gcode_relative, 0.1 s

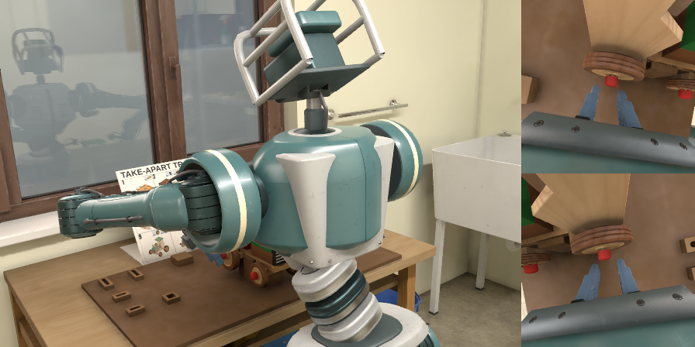R 437 -192 72, 0 43 -90, 100 0 0, 30. L 434 6 72, 0 -44 -90, -100 0 0, 30. Base. Camera -709 647 640, 79 -56 -25, -58 -81 -4

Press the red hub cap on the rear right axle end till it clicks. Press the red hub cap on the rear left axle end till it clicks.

T1 G91 G1 X0.7 Y0.1 Z0.5 A-3.9 B0.0 C0.0 S0.2
T2 G91 G1 X0.2 Y0.0 Z0.3 A3.9 B-0.1 C-0.1 S0.0
